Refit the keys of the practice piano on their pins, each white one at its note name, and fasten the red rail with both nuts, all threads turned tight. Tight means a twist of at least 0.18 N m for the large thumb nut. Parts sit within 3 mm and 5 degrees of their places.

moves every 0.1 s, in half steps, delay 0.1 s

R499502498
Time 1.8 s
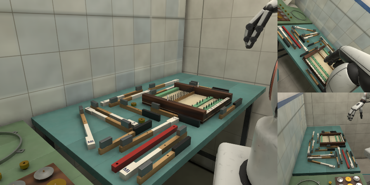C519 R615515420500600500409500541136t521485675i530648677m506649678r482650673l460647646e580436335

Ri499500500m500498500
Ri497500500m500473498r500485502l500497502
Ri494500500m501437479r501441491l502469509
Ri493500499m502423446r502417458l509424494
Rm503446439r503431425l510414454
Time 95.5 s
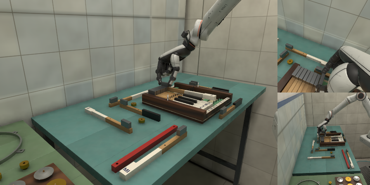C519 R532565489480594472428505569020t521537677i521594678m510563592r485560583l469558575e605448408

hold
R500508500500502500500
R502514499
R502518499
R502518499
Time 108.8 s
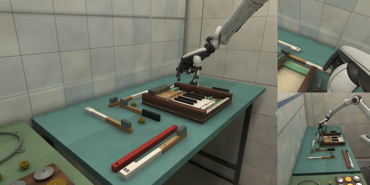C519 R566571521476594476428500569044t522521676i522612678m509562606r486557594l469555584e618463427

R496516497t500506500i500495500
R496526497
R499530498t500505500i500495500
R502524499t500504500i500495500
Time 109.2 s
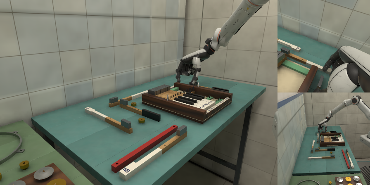C519 R565573521476594476428500569040t522525677i522609678m509562606r486557594l469555584e618464428

R502514499t500504500i500495500
R502506499501500502500t500504500i500495500
Rt500504500i500495500
Rt500504500i500495500
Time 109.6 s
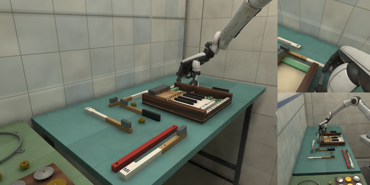C519 R565577521476594476428499569030t522530677i522602678m509562606r486557594l469555584e618466430

R499500498t500504500i500495500
Rt500504500i500495500
Rt500504500i500495500
Rt500504500i500495500
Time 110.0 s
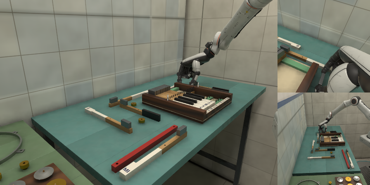C519 R565577521476594476428499569023t522535677i522596678m509562606r486557594l469555584e618466430

Rt499500500i500499500
Rt500503499i500496499m500500498r500500498l501500499
Rt500505499i500494498m500499495r500500496l501501496
R499500498t500507499i500493499r500500496
R500490500m500500495r500500496l501501496
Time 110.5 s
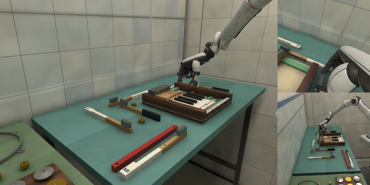C519 R565577521476594476428499569020t521536677i522594678m509561602r486557591l470556582e618466430

R500474500m500500495r500500496l501501497
R499448498r500500496l500501497
R494426494m500500496r500501496l500501497
R479416479499500498500
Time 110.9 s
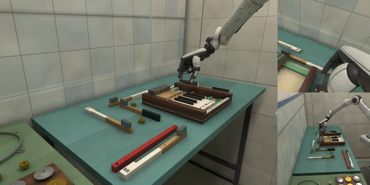C519 R565571521475594476428499569020t521536677i521593679m510561597r486557587l470557578e618463427

R460418460496500497500t502506499m500501497r500501497l500501498
R437440439496500497500
R419468424495500496500r499502498
R412496416
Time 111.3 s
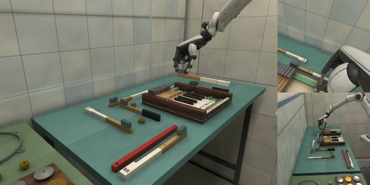C519 R557555513476594475429500570020t521536677i521593679m510562594r486558583l469558575e615453417

R417512420495498496500
R439530440
R459538459497500499500
R478534478t500507498
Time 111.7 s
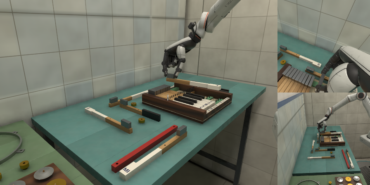C519 R539558496479594473428504570021t522536677i521593678m510562593r485560583l469559575e609448409

R492520490
R502510499
hold
R500502500
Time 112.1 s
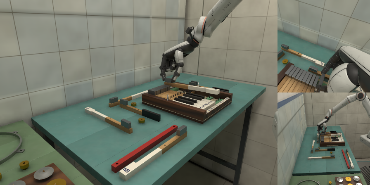C519 R537562494479594472429504570020t521536676i521593679m510562593r485560583l469559575e608449409

hold
hold
R497502495
R492504493
R493506495
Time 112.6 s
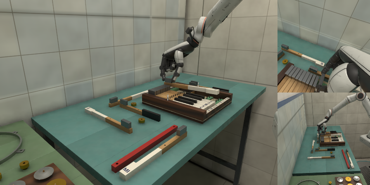C519 R537562494479594472428504570020t521536676i521593679m510562593r485560583l469559575e608449409

R499508498
R502510499
R502512499
R501514497
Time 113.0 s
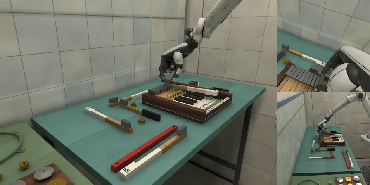C519 R536563493479594472428504570020t521536676i521593679m510562593r485560583l469559575e607449410

R500512500
R500508500
hold
hold
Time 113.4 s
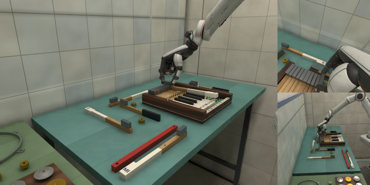C519 R536565493479594472428504570020t521536676i521593679m510562593r485560583l469559575e607450411

hold
R502506499
R502512499
R502518499500502500500
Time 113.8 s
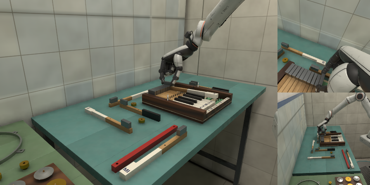C519 R536566493479594472428504570020t521536676i521593679m510562593r485560583l469559575e607450411

R502518499
R501514497501500502500
R501508497505500504500
R504504498505500504500
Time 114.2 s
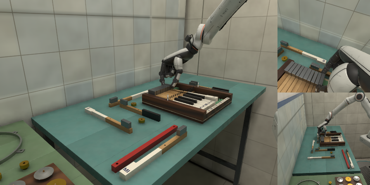C519 R536569493478594473429504570020t521536676i521593679m510562593r485560583l469559575e606451412

R504502498504500503500
R501502497501500502500
hold
hold
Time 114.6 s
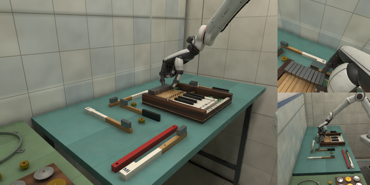C519 R536570493476594475429500570020t521536676i521593679m510562593r485560583l469559575e607450411

hold
R502500499t500503500i500497499
R502498499t501500500i500499500
Rt500499500i500501500
Rt500499500i500502500
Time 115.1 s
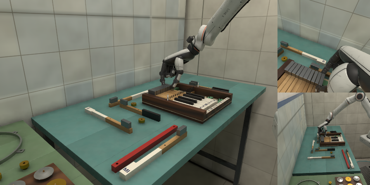C519 R536569493476594475429500570022t521535677i521593678m510562593r485560583l469559575e607450411

Rt500498500i500503500
Rt500497500i500503500
Rt500492500i500510500m500500503r500499503l501498503
Rt500489500i500512500m500497505r500501505l501497504
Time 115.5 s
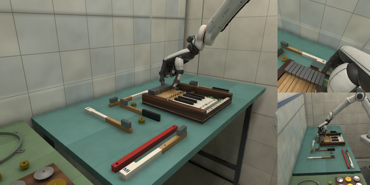C519 R536569493476594475429500570025t521533677i521597679m510562593r485560583l469559575e607450411

R501498502t500499500i500502500m499500509r500501505l500499503
R506488506t500498500i500502500m499500508r500501505l500500502
R517474514t500494500i500506499m499501506r500500503l500500502
R541462532t500494500r500500502l501500502
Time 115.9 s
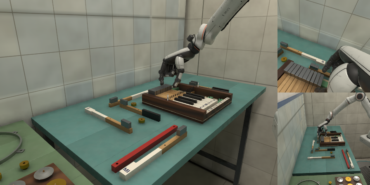C519 R537567494476594475429500570036t521527677i521605679m509561603r486560589l469557579e607450411

R563460552r500499502l501500502
R578476567i500501500l501500502
R588492577500498500500l500500502
R591504578r500499501l500500502
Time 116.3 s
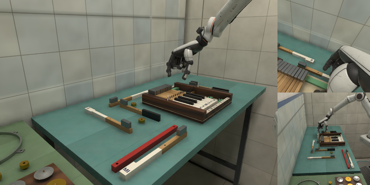C519 R551560506476594475429500570044t521521677i521612678m508561605r486559592l470556582e613451414

R591508578r500499501
R586520573m500500501r500499501l501499502
R578532567r500499501
R559542549r500499501
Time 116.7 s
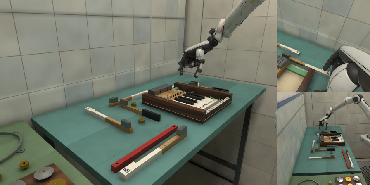C519 R571563523476594475428500569044t521521677i521612678m508561605r486558593l470555584e620460425

R538544532503500501500
R517532514
R504516503
hold
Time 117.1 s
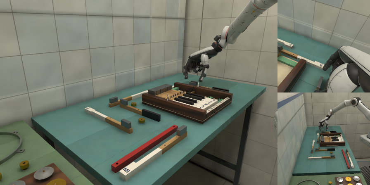C519 R578570529475594475428500569044t521521677i521612678m508561606r486557594l470555585e624469432

hold
hold
R499508498t500505500i500496500
R498516496502500499500t500506500i500495500
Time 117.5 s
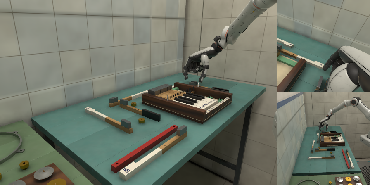C519 R578571529476594476428499569044t521521677i521611678m508561606r486557594l470555585e624469432

R498526496t500506500i500495500
R499528498t500505500i500495500
R500522500t500504500i500496500
R501512497t500504500i500496500
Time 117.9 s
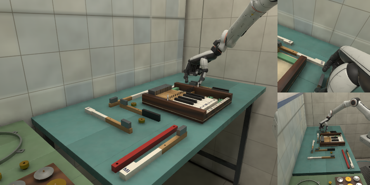C519 R578576529476594476428499569034t521528677i522605678m508561606r486557594l470555585e623470433

R501506497t500505500i500496500
Ri499496500
Rt500504500i499496500
Rt500504500i499495500
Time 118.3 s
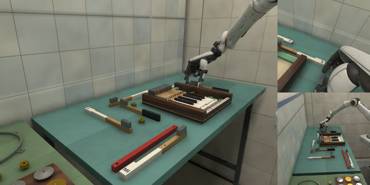C519 R578577529476594476428499569027t521533677i522602678m509561606r486557594l470555585e623471434

Rt500504500i500495500
Rt500505500i500495500
Rt500505500i500494500
Rt500500499i500494500
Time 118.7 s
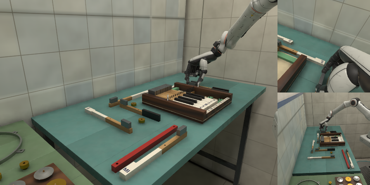C519 R578577529476594476428499569021t521537677i521597678m509561605r486557594l470555585e623471434

Rt500503499i500496499m500501499l500500499
Rt501506498i501495498m500500496r500500496l501501496
Rm500500495
R499490498t501508499i501495499m500500495r500500496l501501496
